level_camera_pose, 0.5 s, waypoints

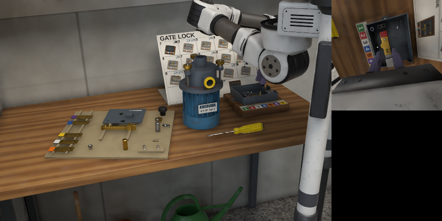R 354 556 1483, -28 96 -7, -25 -1 97, 29. Base. Camera 663, -2 41 91, 100 5 0
R588639621472596493475499597029 B500500500

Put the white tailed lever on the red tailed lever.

R545617626475597495481500598034
